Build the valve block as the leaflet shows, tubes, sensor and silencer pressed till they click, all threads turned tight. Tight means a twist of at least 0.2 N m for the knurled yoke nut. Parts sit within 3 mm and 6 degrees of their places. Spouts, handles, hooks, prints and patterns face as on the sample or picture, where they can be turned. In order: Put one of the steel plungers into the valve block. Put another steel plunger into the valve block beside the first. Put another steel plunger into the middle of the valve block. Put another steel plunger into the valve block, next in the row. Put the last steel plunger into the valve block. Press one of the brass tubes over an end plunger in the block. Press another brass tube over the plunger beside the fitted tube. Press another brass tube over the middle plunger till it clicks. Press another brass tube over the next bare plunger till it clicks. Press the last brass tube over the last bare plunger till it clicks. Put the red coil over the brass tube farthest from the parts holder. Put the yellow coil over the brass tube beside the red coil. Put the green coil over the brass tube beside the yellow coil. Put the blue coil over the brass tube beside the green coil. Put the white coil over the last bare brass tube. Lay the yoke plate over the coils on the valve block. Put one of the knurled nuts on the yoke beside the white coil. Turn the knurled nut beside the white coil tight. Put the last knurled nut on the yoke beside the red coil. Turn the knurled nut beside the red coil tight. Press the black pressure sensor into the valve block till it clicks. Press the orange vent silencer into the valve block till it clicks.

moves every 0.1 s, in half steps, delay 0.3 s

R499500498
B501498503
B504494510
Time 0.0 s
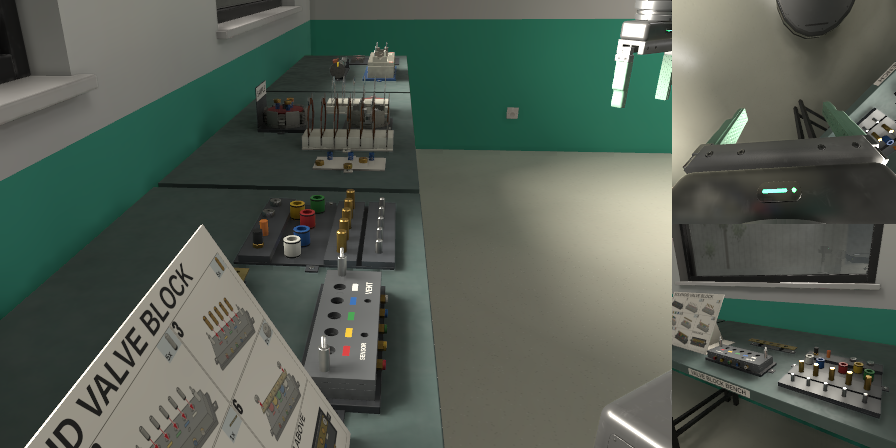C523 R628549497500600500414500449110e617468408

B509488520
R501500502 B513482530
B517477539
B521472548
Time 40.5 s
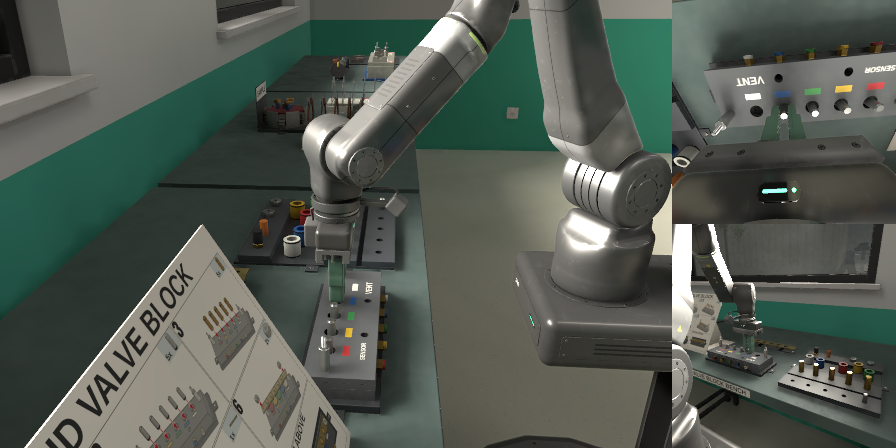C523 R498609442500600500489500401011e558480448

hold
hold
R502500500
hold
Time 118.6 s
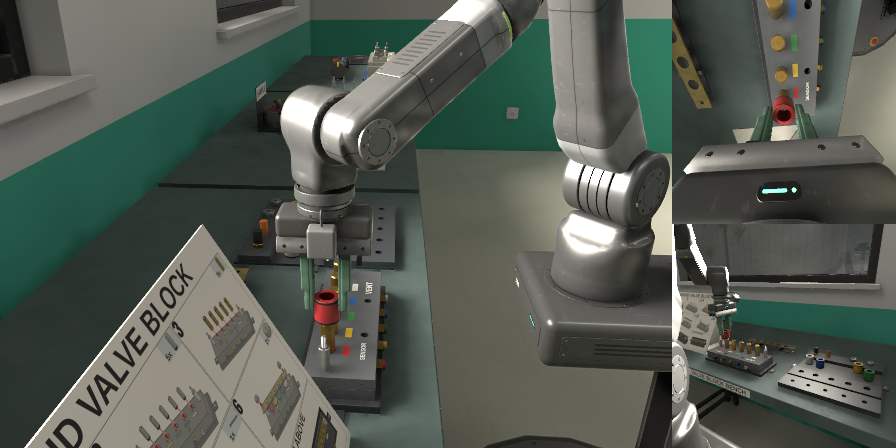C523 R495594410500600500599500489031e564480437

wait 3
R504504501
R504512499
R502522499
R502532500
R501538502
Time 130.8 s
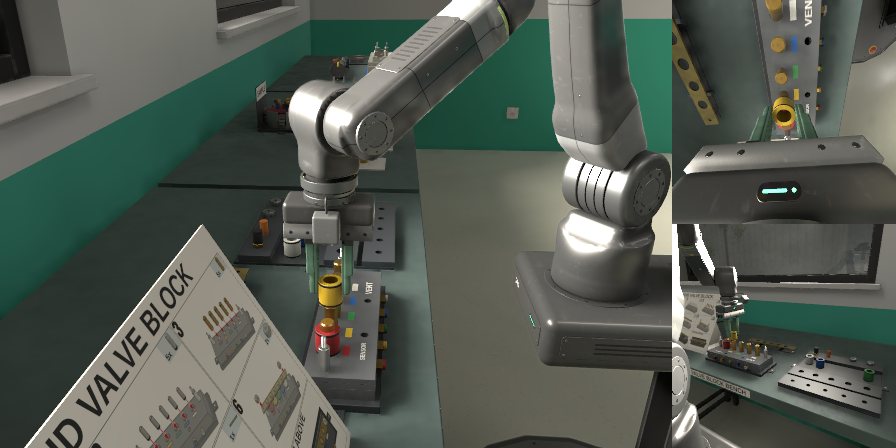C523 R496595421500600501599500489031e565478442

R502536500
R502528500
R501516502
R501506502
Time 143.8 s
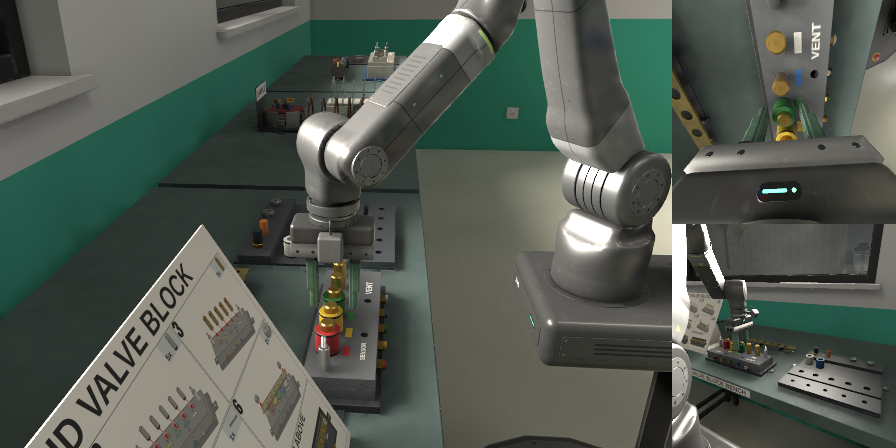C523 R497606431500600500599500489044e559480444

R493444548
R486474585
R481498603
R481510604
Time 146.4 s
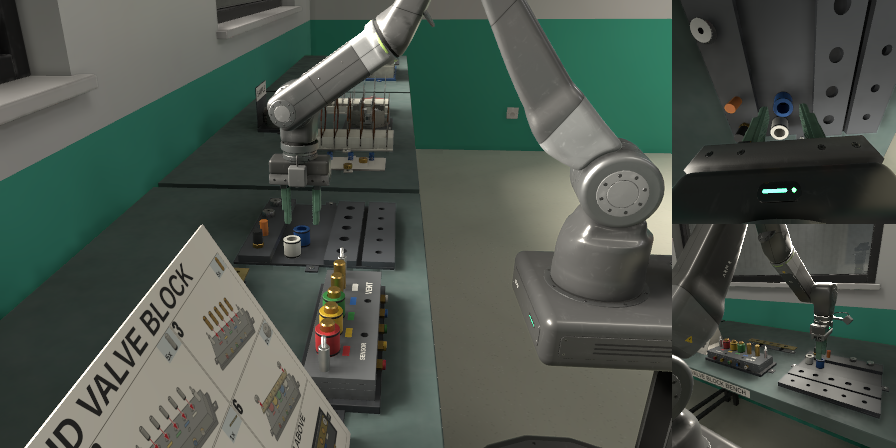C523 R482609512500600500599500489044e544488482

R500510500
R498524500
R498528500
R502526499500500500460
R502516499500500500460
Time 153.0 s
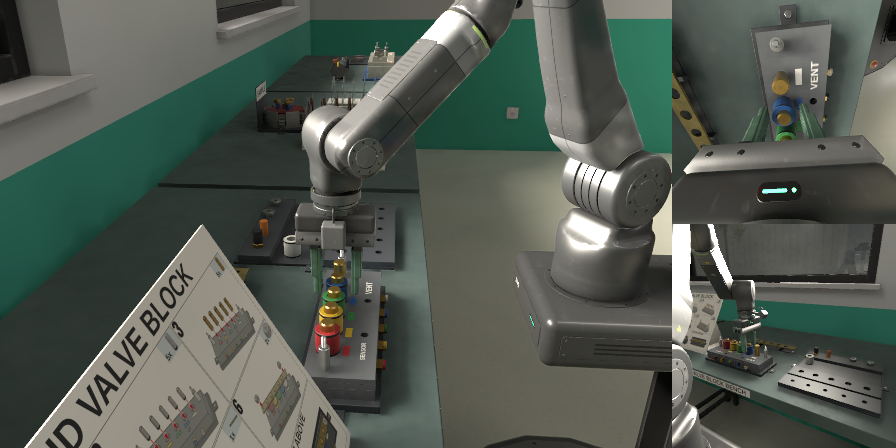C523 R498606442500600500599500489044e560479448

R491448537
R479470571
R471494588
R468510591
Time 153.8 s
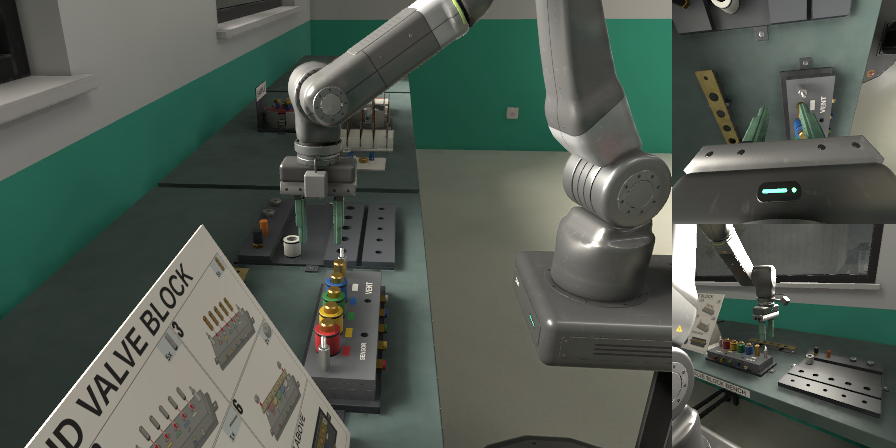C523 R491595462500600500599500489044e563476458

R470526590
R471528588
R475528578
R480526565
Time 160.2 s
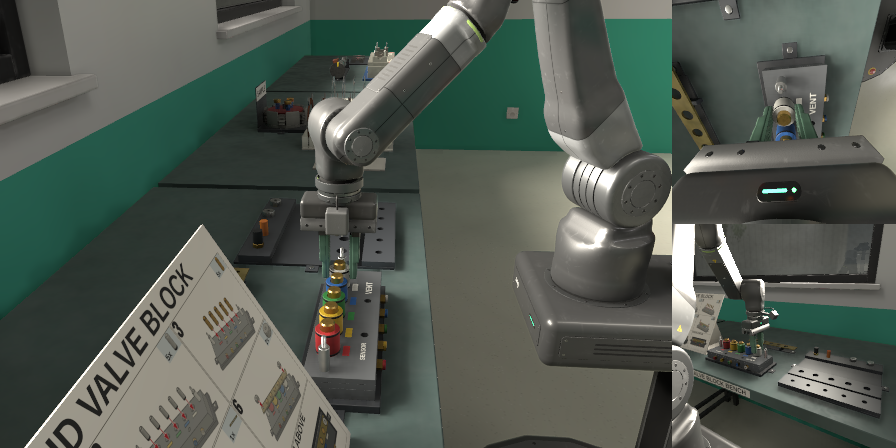C523 R500606452500600500599500489031e561477453

hold
hold
hold
hold
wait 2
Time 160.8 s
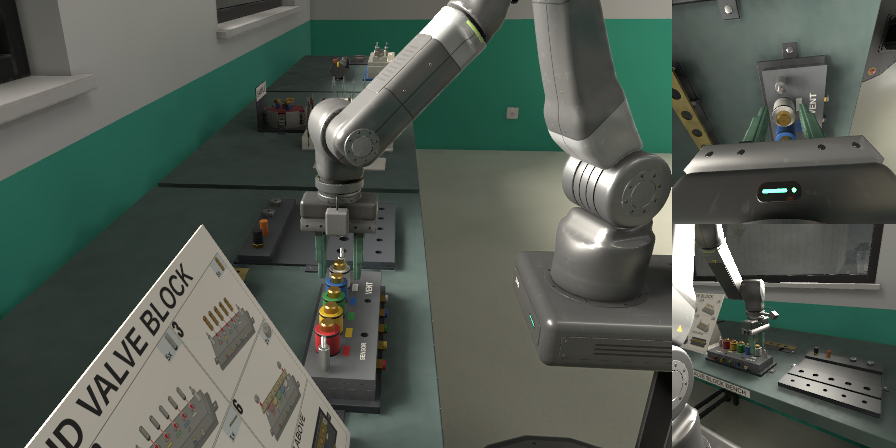C523 R500606452500600500599500489044e560477453

hold
hold
hold
R501498502
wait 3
R502488500
R502472500500500500504
R502448500
R498432501
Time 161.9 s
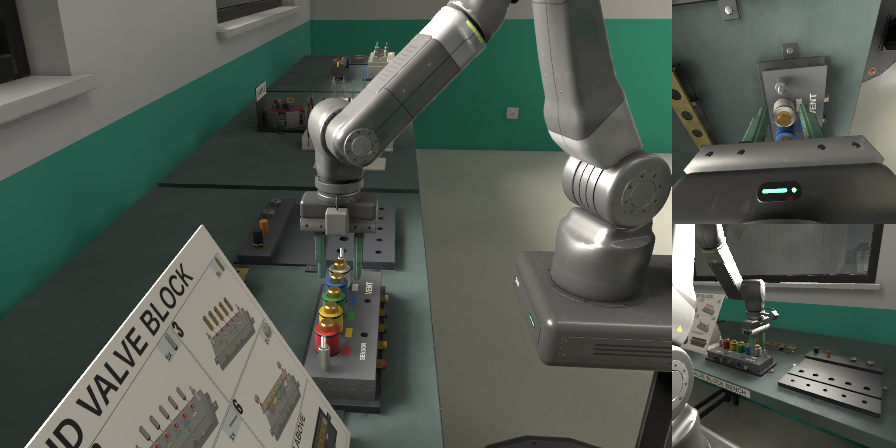C523 R500606453500600500599500489044e560477453

R474440496
R445464489
R423502486
R413530485
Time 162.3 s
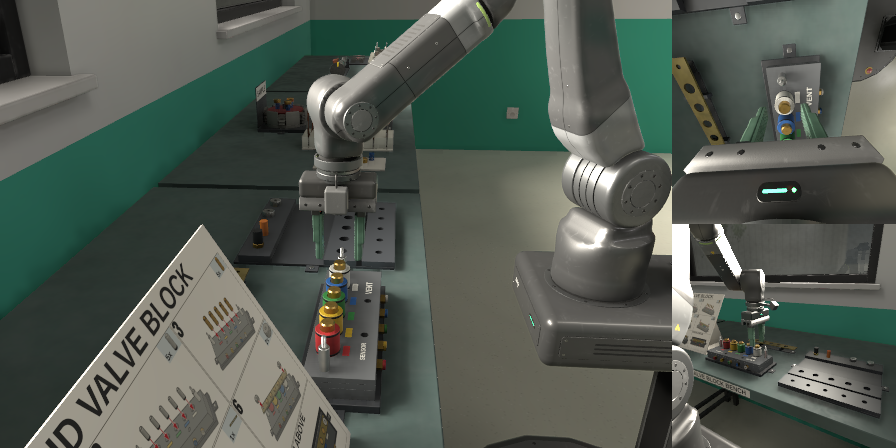C523 R499596452500600500599500489048e567474455

R409542484
R410542482
R412544483
R415544484
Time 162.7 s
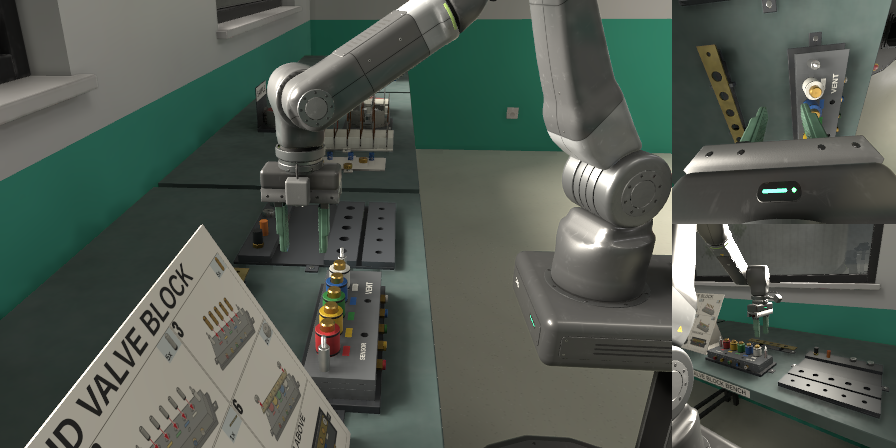C523 R484595450501600500599499489048e557479453

R423542486
R435538488
R456530494
R478522497
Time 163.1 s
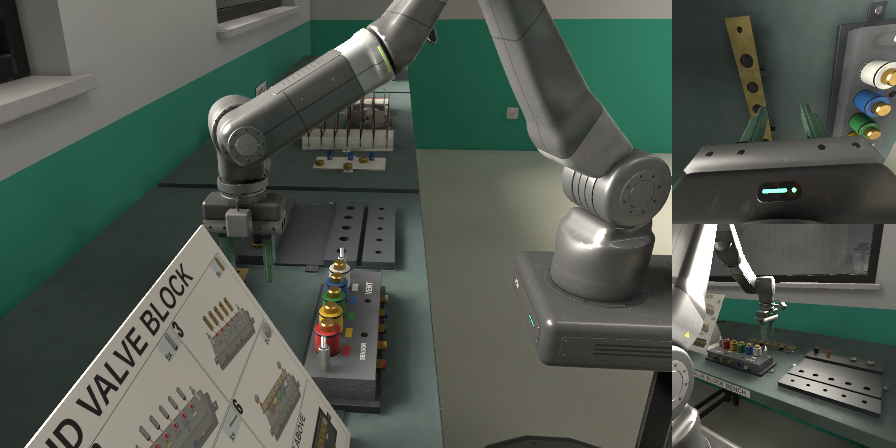C523 R463605446501600500599499489048e539493449

R494510499
R500502500
hold
hold
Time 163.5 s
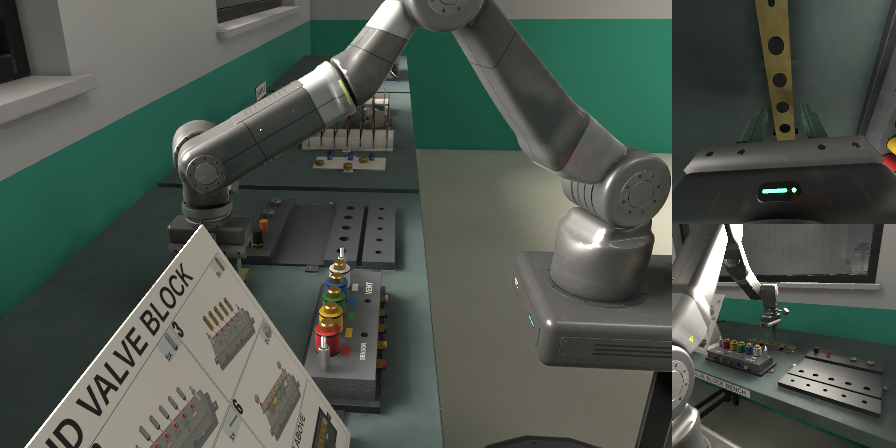C523 R453612444501600500599499489048e530502447

R502506500
R504512501
R504516501
R503514503500500502460
R501510502500500502460
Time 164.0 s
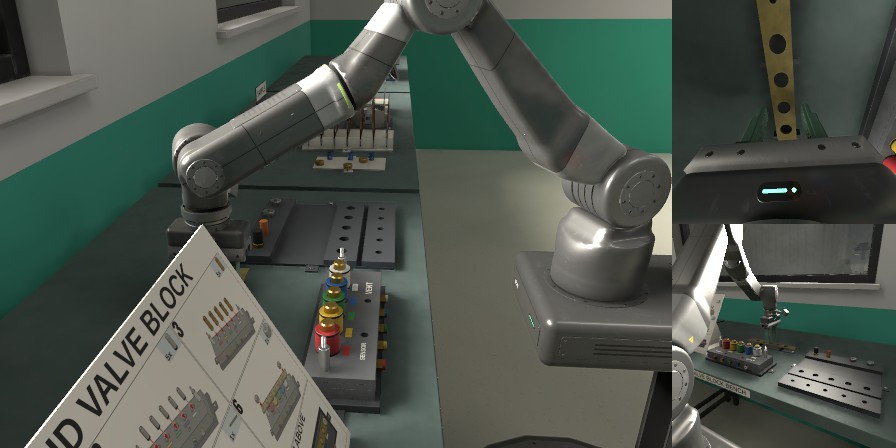C523 R452613444500600500599500489048e529502447

R502504500500500500460
R502500500500500500465
hold
hold
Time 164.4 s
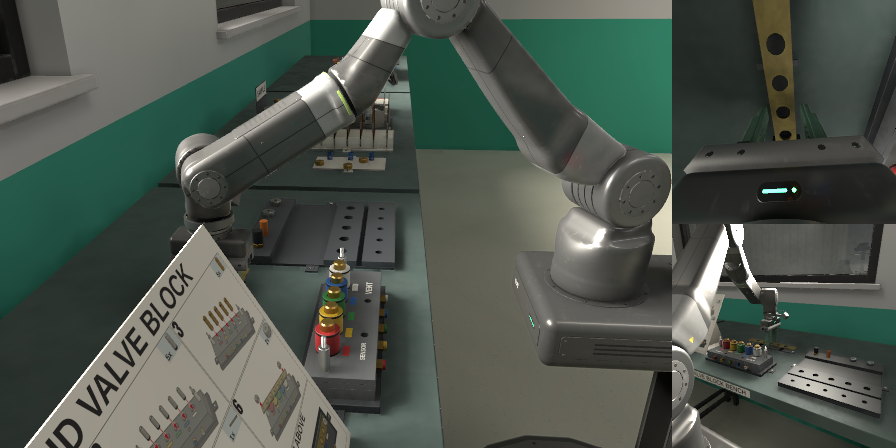C523 R453616444500600500599500489046e528503447

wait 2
R502488500
R506476499
R524460493
R548448489
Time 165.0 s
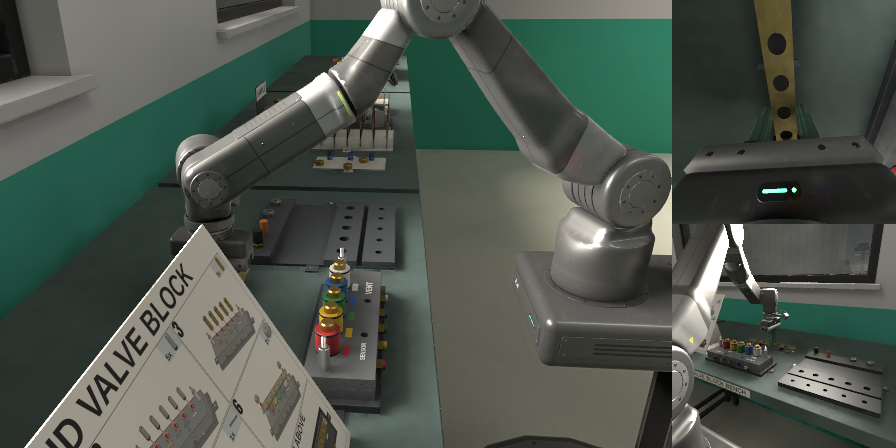C523 R453617444499600500599501489033e528503447

R570448482
R583454479
R590460478
R592462477
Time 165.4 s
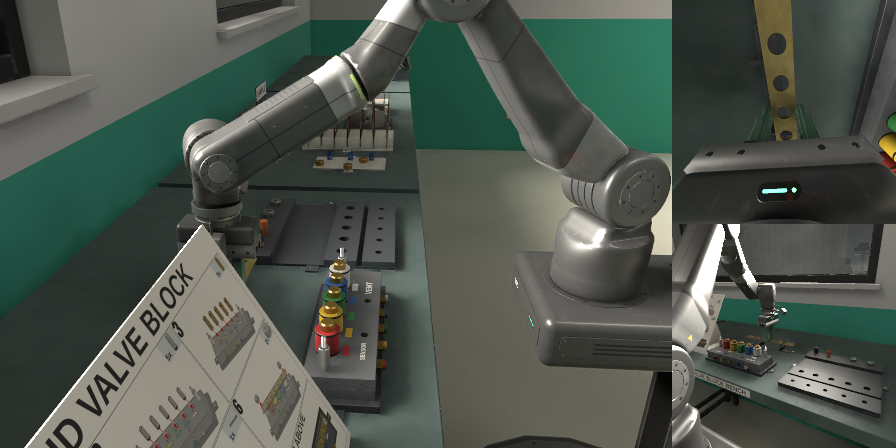C523 R458609442499600500599501489033e534497447

R592464477
R590466476
R583474479
R572484482
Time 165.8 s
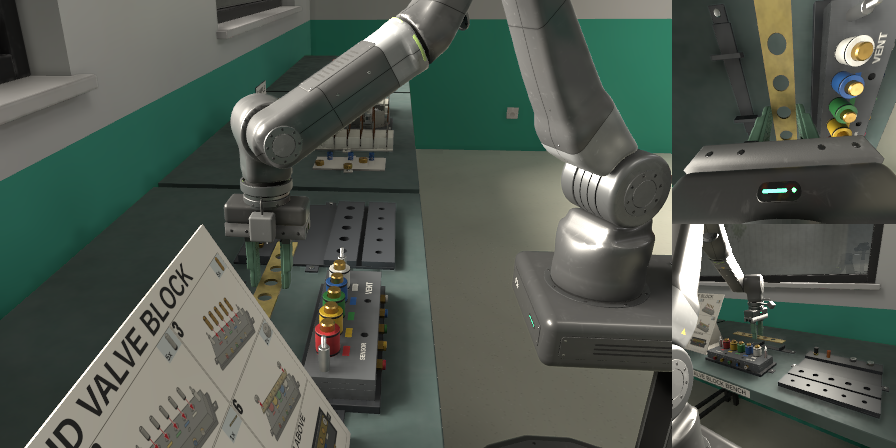C523 R477601437499600500599501489033e550485446

R544500490
R519512496
R506512499
hold
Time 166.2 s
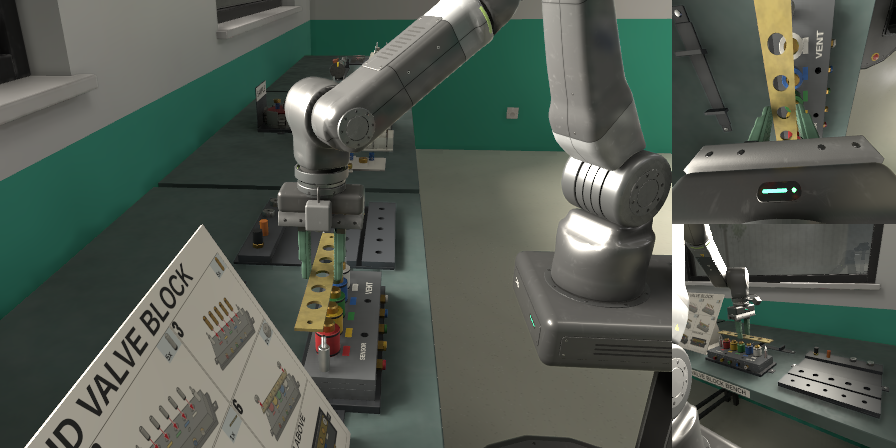C523 R495595432499600500599501489033e565477447

hold
hold
R502500500
R502504500
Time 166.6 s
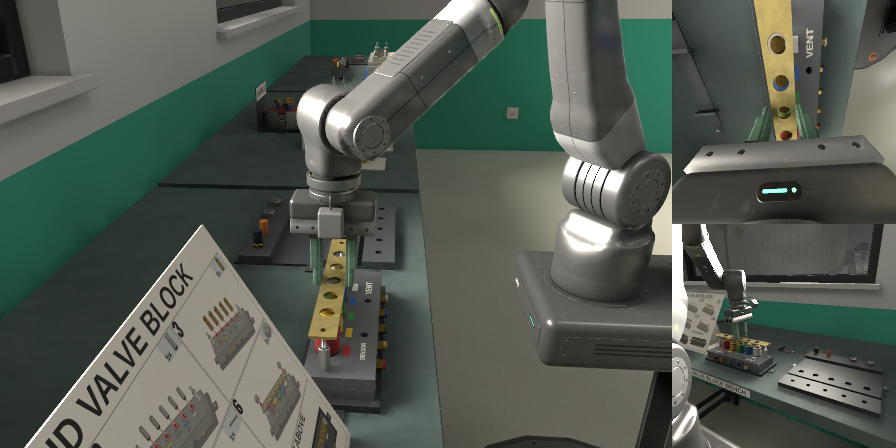C523 R497598431500600500599500489033e565477446

R501508502499500498500
R501510502
R501510502500500500500
R502510500
R502510500
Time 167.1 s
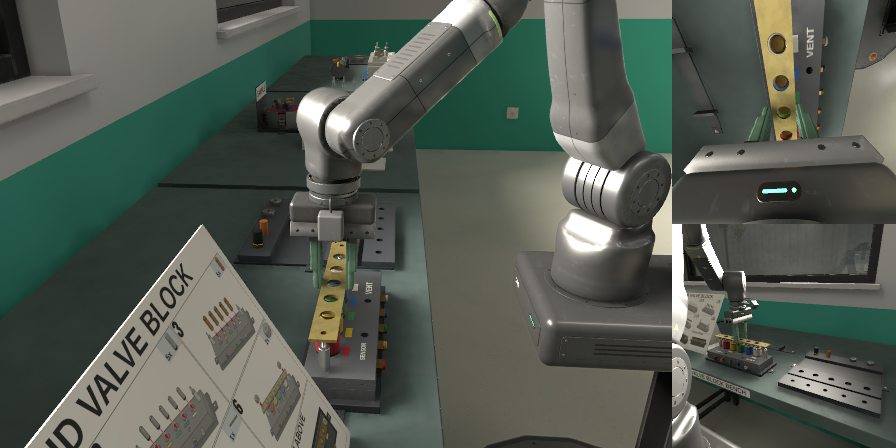C523 R497599431500600500599500489033e564477446

R502508500
hold
R503500503
hold
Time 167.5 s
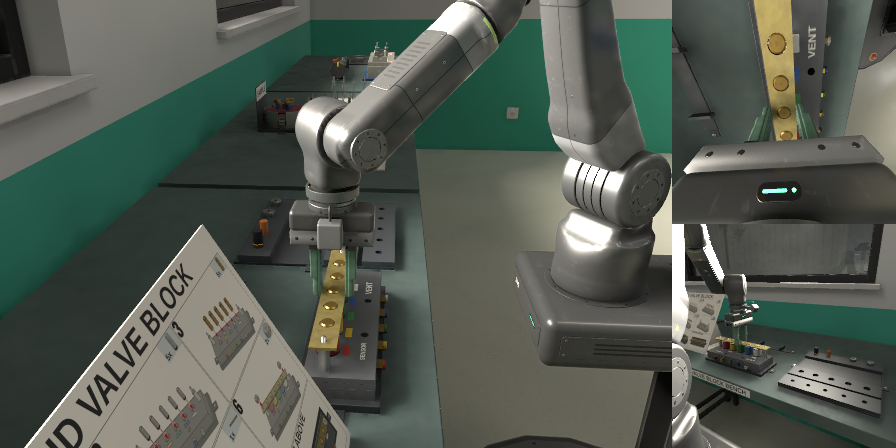C523 R497602431500600500599500489033e562478445

hold
R502500500500500500514
hold
hold
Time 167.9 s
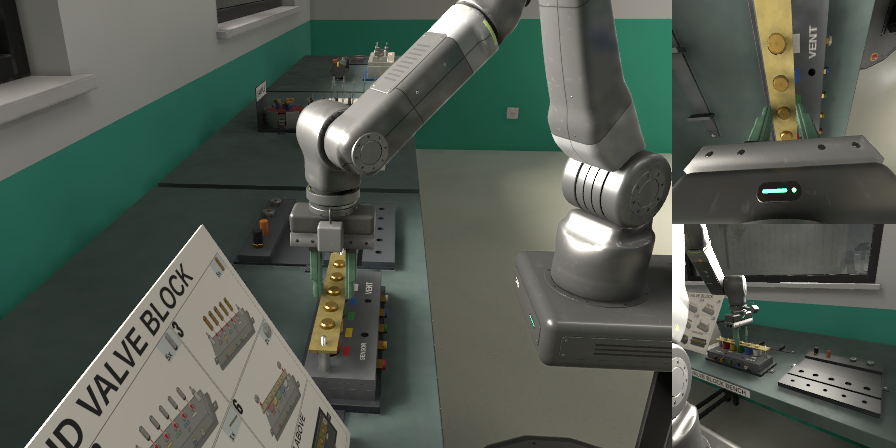C523 R497603431500600500599500490033e562478445

hold
hold
hold
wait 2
R501486502
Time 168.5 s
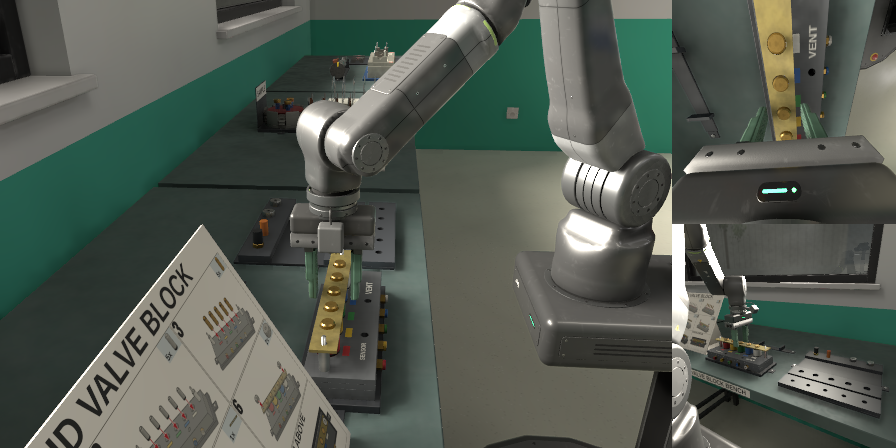C523 R497603431500600500599500490047e562479445

R501472502500502500490
R501448506500506500500
R498434516500510500500
R488452551500518500500
R476482585500524500500
R470504598500524500500
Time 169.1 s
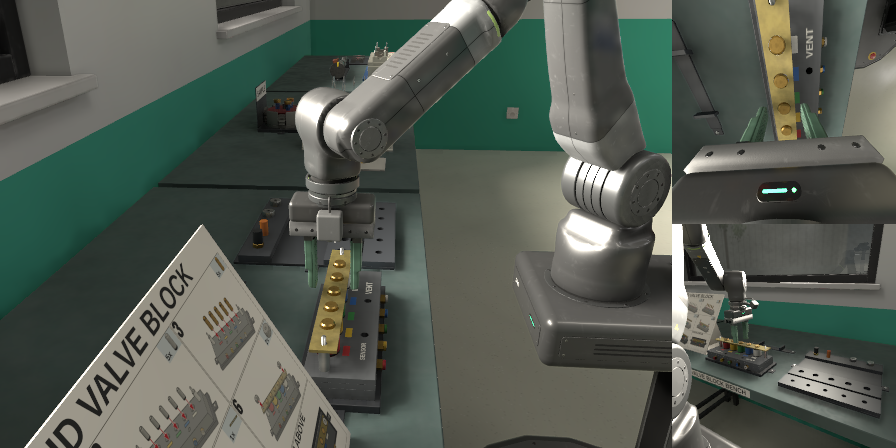C523 R497597432500600500599500487047e565476447

R470514598500524500500
R470518598500524500500
R470518600500524500500
R470516598502524500500
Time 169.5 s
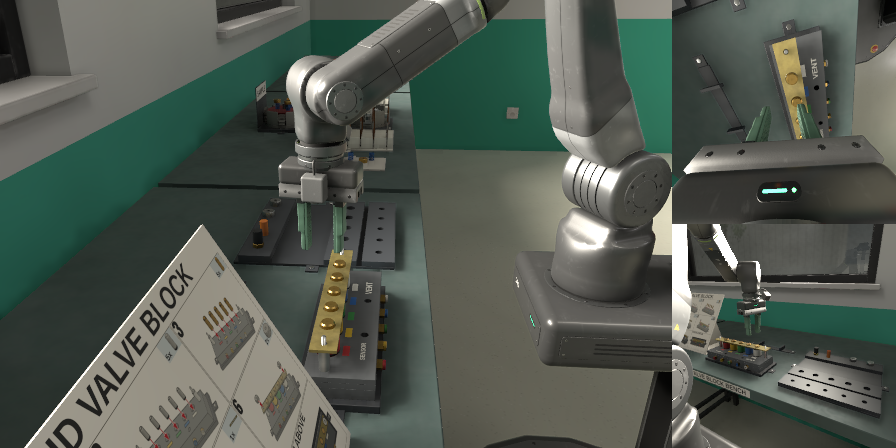C523 R492591447500600500596500472037e565475454

R470516598502524500500
R472516598502524500500
R470516598501524502500
R471518596501524502500
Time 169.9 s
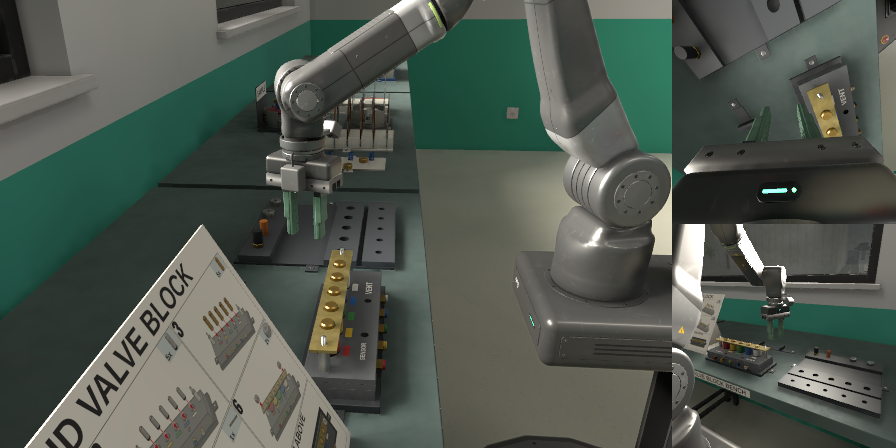C523 R485595469501600499589499455037e557478462

R473518596500524500500
R471516596500524500500
R471516596502524500500
R471516596502524500500
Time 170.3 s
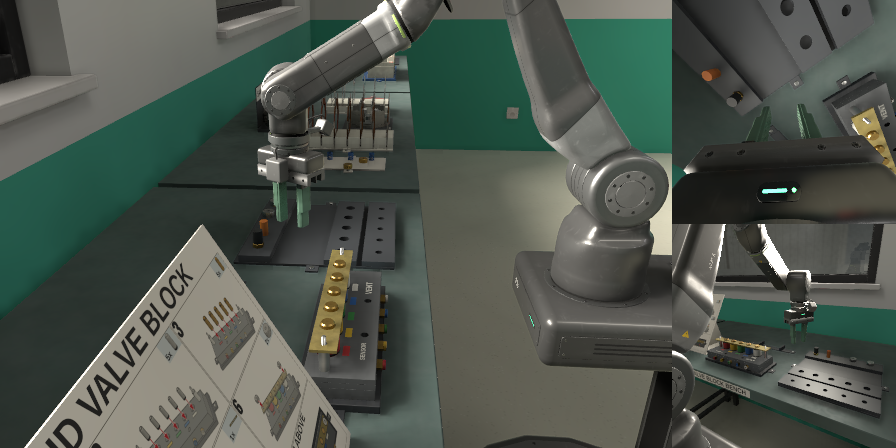C523 R479599488500600500580500441037e549483471

R471516596500524500500
R470518598500526502500
R471518596502524500500
R475518587502522500500
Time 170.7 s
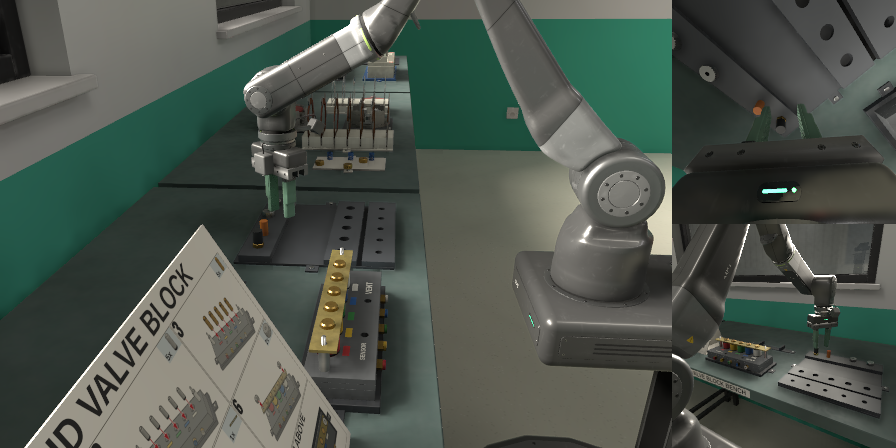C523 R472603512500600500566499425037e540490482

R478520573502520500500
R486518550502512500500
R492516525500506502500
R498508508
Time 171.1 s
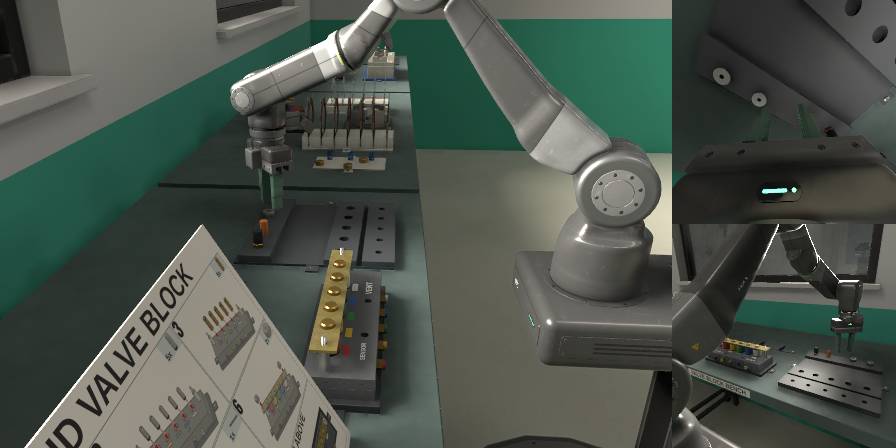C523 R465608533500600500551499414037e533500493

R501500502502500500500
hold
hold
hold
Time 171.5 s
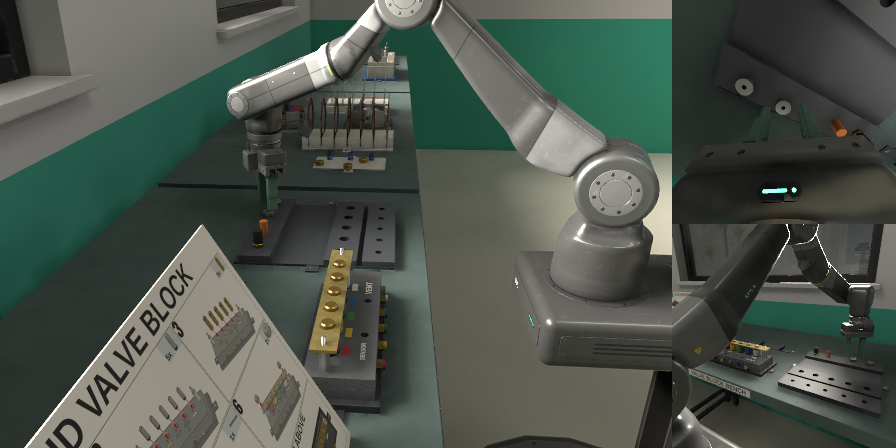C523 R463611541500600499545499411037e530505498

hold
R501498496
hold
R501498496
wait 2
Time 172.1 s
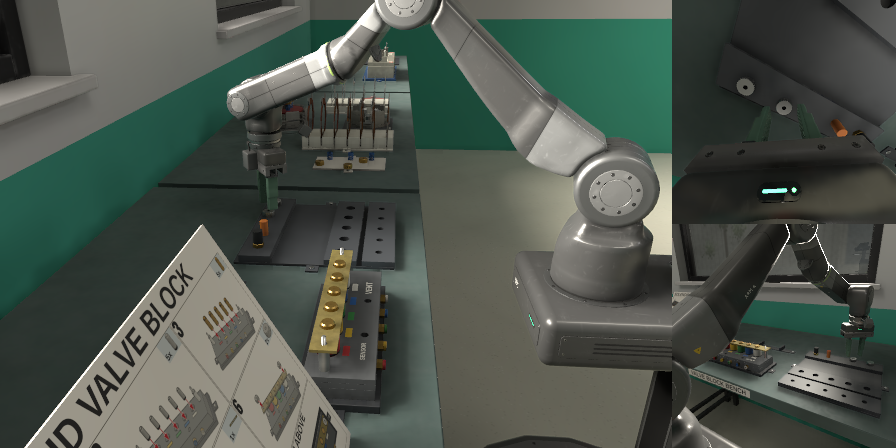C523 R463611541500600500546500411037e530505498

hold
R502508500
R500516502
R500520500
R502518499500500500463
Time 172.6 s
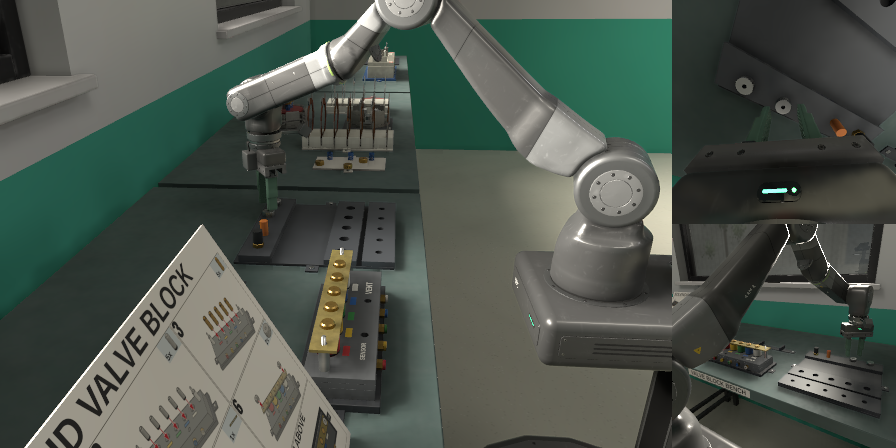C523 R462611541500600500546500411037e530505497

R502512499
hold
hold
hold
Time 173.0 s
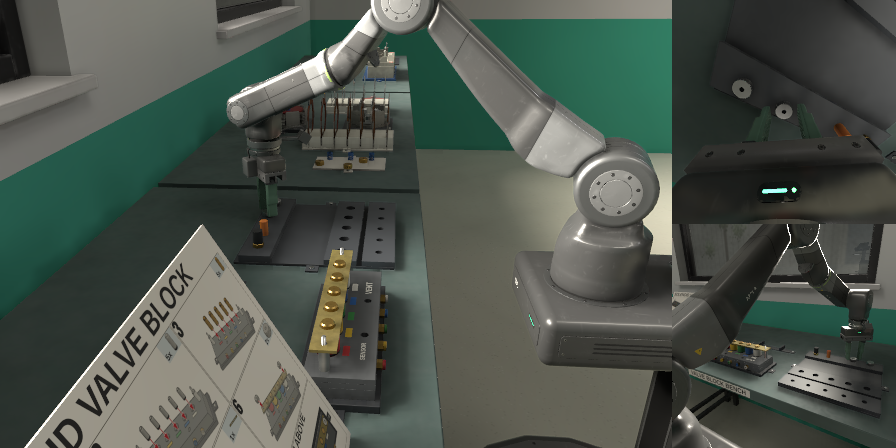C523 R462615541500600500546500411037e528507498

hold
R502486499
R503472495500502500500
R515458473500512500500
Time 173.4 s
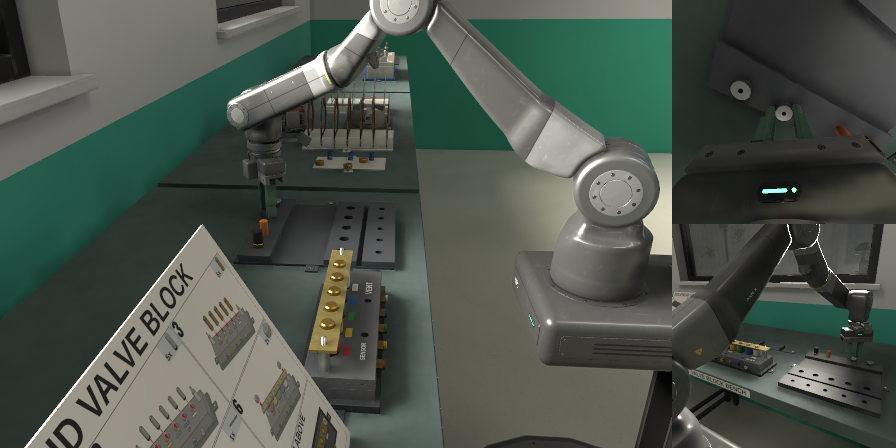C523 R462616541500600500546500411024e528507498

R527454447500522500500
R537456423500528500500
R544468410500532500500
R546474404500532500500
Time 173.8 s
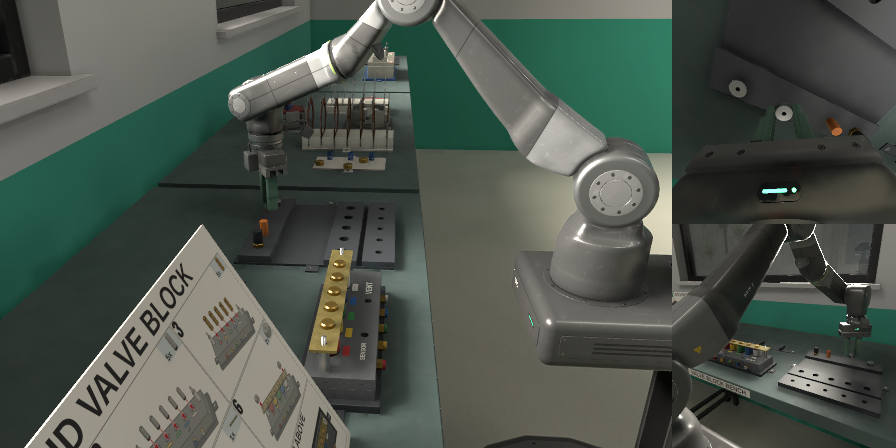C523 R464610537500600500540500408024e531504496

R546476404498532500500
R548476405498532500500
R547478406498534500500
R547478406500534500500
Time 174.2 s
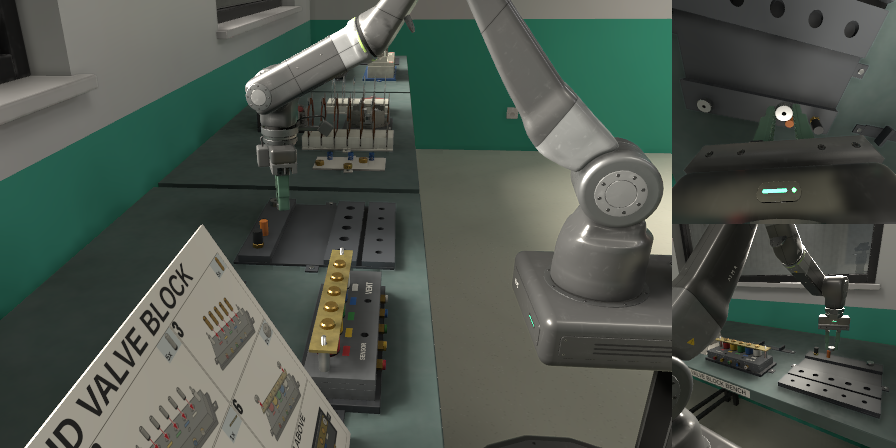C523 R472603520500600501520501402024e540491485

R548476405500532500500
R548476405498532500500
R547478406498534500500
R547478406498534500500
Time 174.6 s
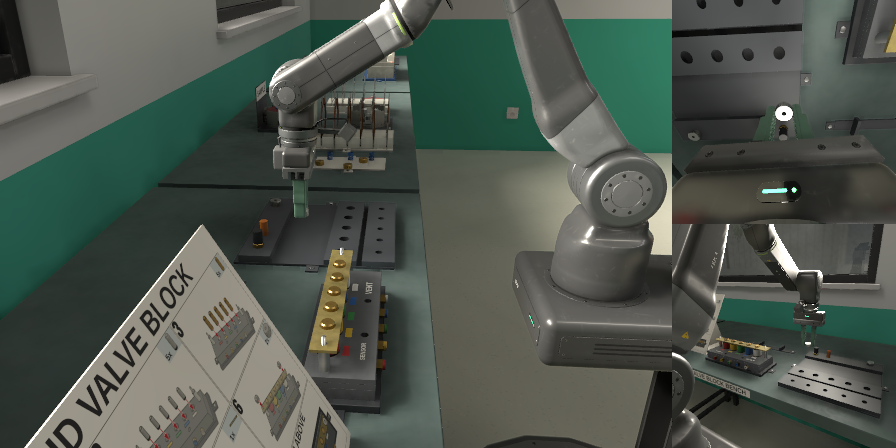C523 R484598497500600501491501400024e551482474

R545480406498532500500
R543492414500530500500
R539504425500526500500
R523516454498518500500
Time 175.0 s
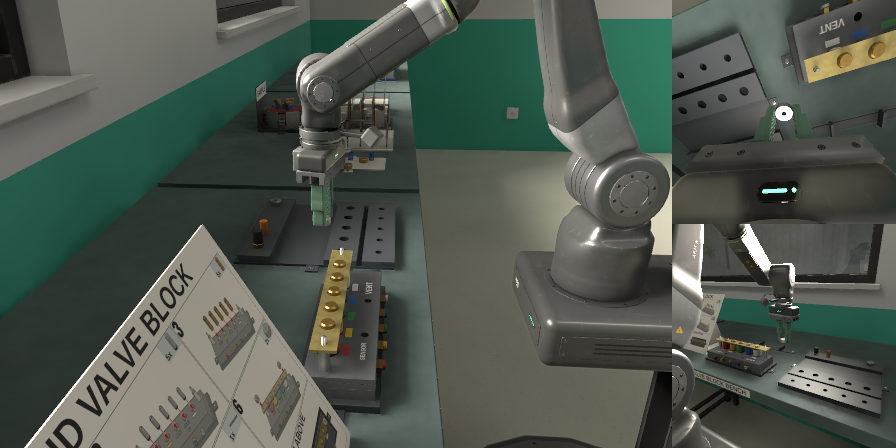C523 R494593475500600500466500406024e563475465

R508522483498510500500
R500516498
R502504500
hold
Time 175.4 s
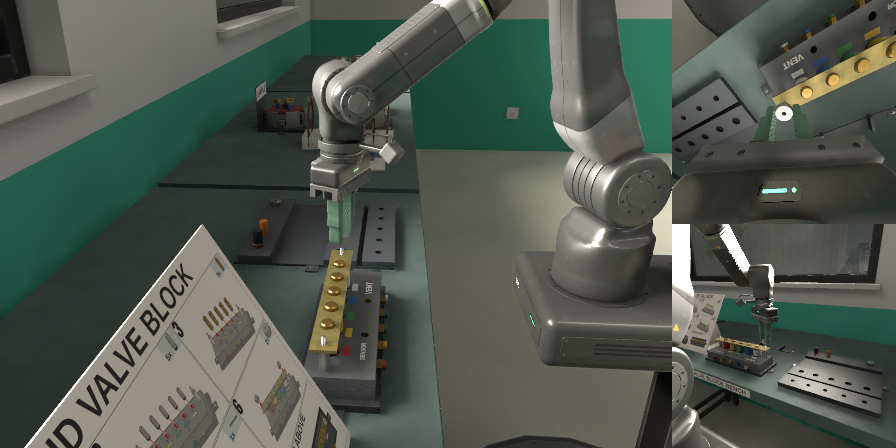C523 R501595462500600500451500413024e569473460

hold
hold
hold
hold
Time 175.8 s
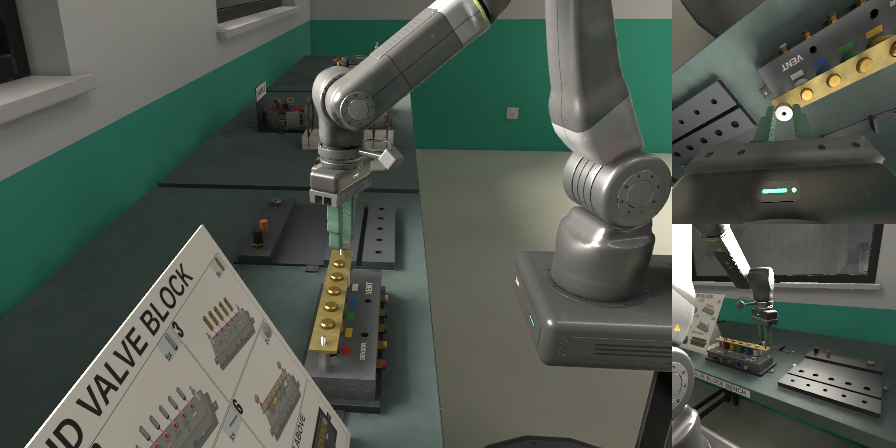C523 R501597462500600500450500413024e567474459

R501500502
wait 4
R502502500
R502506500
R502508500
R502510500
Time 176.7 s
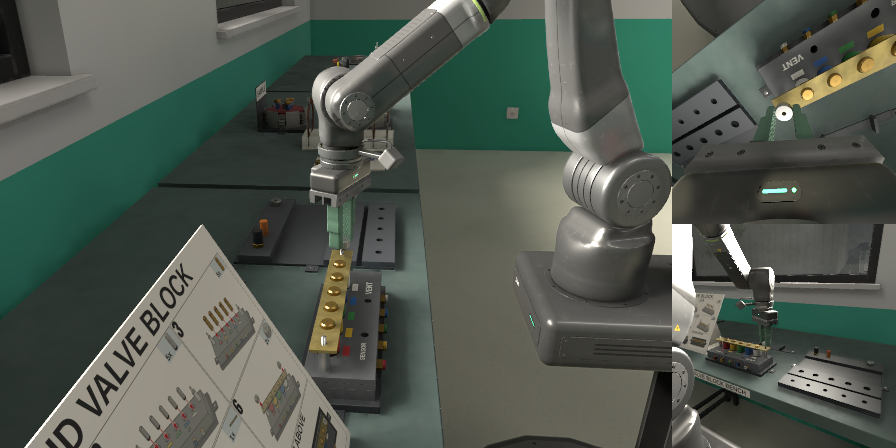C523 R501597462500600500450500413024e567474459

R502512500
R502508500
hold
hold
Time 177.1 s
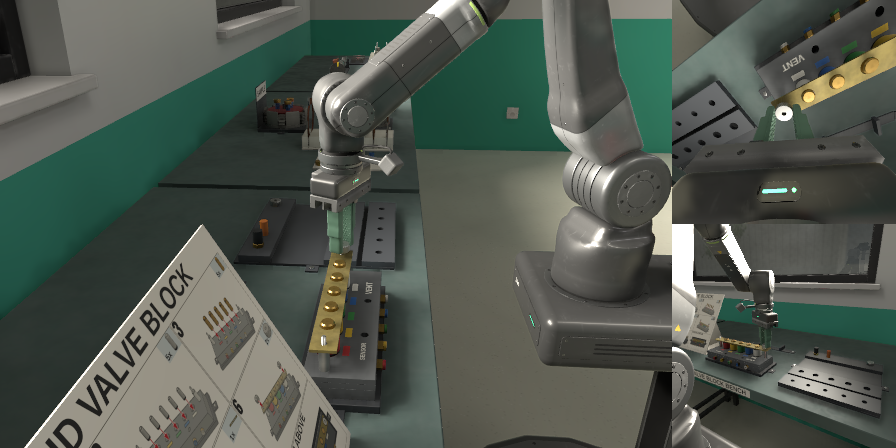C523 R501599462500600500450500413024e566474459

R501504502500540500500
R501504502500578500500
R501504502500592500500
R501504502500594500500
R501504502500594500500
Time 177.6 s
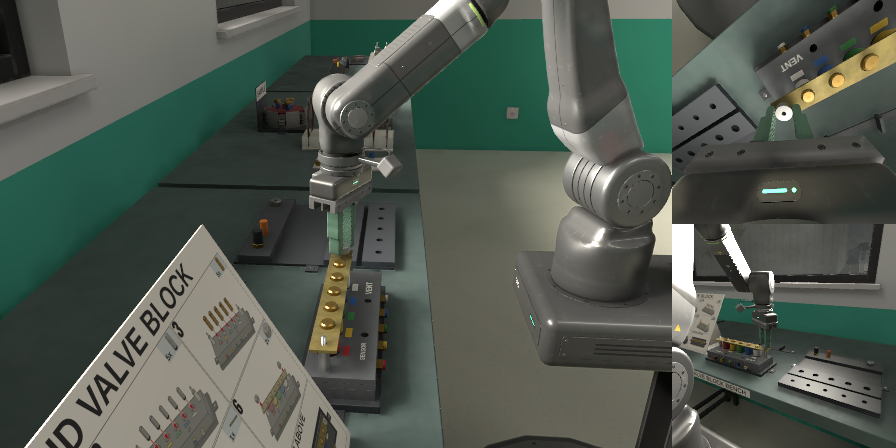C523 R501599462500600500440500420024e565475459

R501504502500594502500
R502504500500594502500
R502504500500592500500
R502504500500592500500
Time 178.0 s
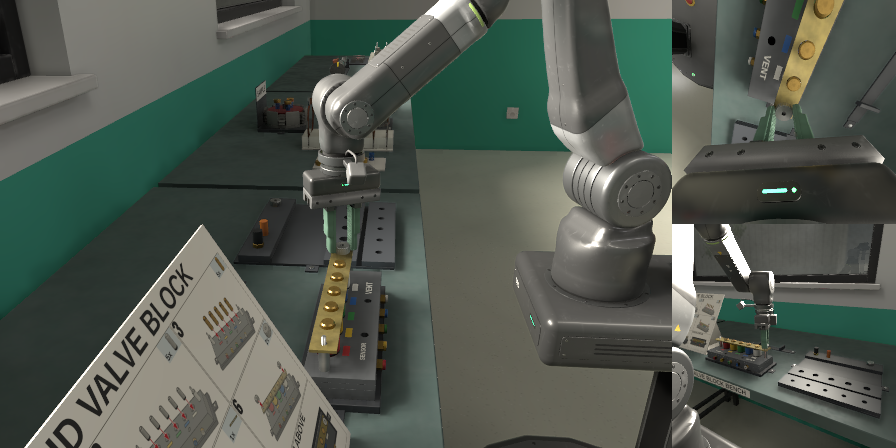C523 R501599462500600500403500477024e565475459

R501504502500594502500
R501504502500594502500
R502504500500588500510
R502504500500558500508
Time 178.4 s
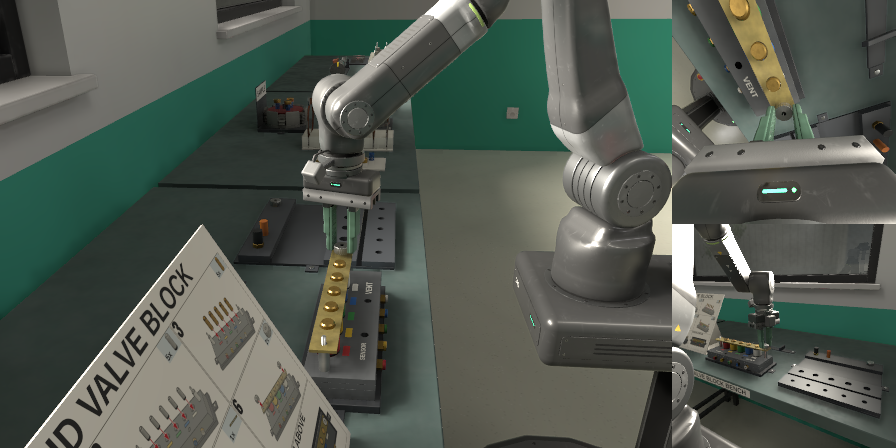C523 R501599462500600500411500546024e565475459

R502504500500526500500
hold
hold
hold
